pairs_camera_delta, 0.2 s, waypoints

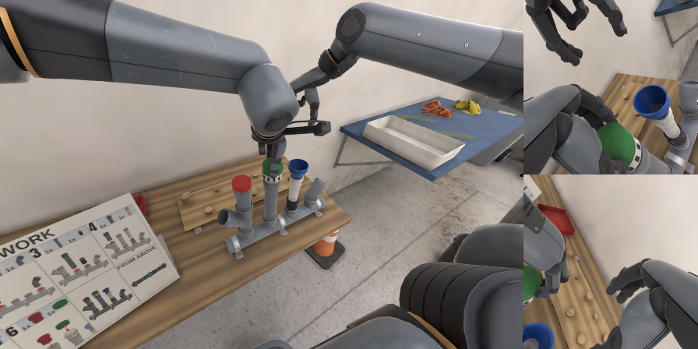R 96 -153 501, 0 75 66, -89 -30 35, 70, tips 17 3 123, 28 90 125, 6 90 125, -13 40 67. L 32 -25 468, 1 76 65, -3 65 -76, 46, tips 16 -15 123, 26 -77 124, 6 -78 124, -13 -42 57. Base. Head -19 41. Camera 613, 0 -75 -66

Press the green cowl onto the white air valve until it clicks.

R: position x=+0 y=+0 z=+1 grip=-1 thumb thumb_x=+0 thumb_y=-1 thumb_z=+0 index index_x=+0 index_y=+0 index_z=+0 middle middle_x=+0 middle_y=+1 middle_z=+0 ring ring_x=+0 ring_y=+0 ring_z=+0 | L: position x=+0 y=+14 z=+11 rotation rx=-0.3 ry=+0.0 rz=+0.2 grip=-15 thumb thumb_x=+6 thumb_y=-46 thumb_z=-17 index index_x=-2 index_y=+24 index_z=-6 middle middle_x=+0 middle_y=+25 middle_z=-8 ring ring_x=+0 ring_y=+0 ring_z=+0 | base forward=+0 left=+0 turn_left=+0.0
